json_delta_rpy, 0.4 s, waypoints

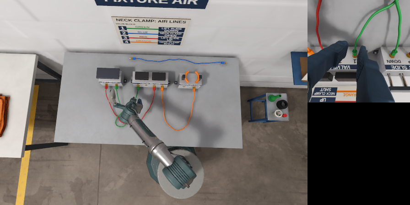R 579 143 119, 45 -18 -88, 58 80 13, 24. Base. Camera 332 99 1310, 16 -6 -99, -33 -95 0

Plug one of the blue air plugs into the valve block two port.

{"arm": {"position": {"x": -74.3, "y": -127.1, "z": 7.7}, "rotation": {"roll": 6.2, "pitch": -2.0, "yaw": -14.2}}}
